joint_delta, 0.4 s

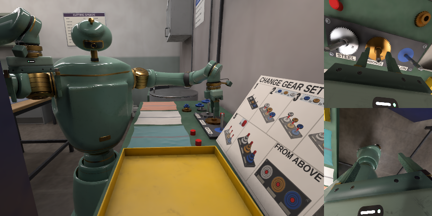R joints 127 61 -67 132 -109 145 -156, 332 -244 220, 0 0 -100, 0 -100 0, 110. L joints 81 77 -53 105 129 -131 128, 480 465 69, 5 9 -99, 84 -55 -1, 46. Torso joints 201. Base. Camera 1017 -241 322, -79 56 -26, 58 81 -1

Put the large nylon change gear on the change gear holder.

R500500501501501500501500 L620518473483653348584500 B500500500
